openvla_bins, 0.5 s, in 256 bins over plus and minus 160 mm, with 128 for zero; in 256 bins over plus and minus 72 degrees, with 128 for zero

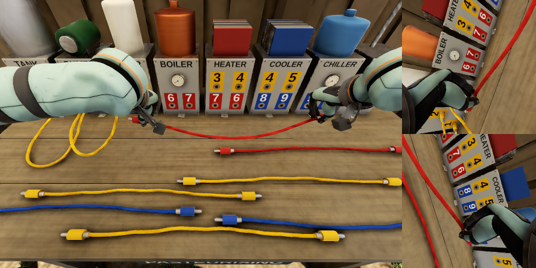R 304 -45 444, 31 55 78, -31 -71 63, 7, tips 13 29 104, 18 46 106, 4 51 105. L -141 -37 437, -32 56 77, -26 73 -64, 7, tips 13 -28 104, 18 -46 106, 4 -50 106. Base. Head 0 27. Camera 393, 0 -70 -71

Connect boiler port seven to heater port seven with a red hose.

68 110 97 128 89 88 0 128 132 126 128 126 126 128 128 128 140 107 100 128 169 169 0 129 125 126 128 130 127 128 129 128 128 128 128 128 128
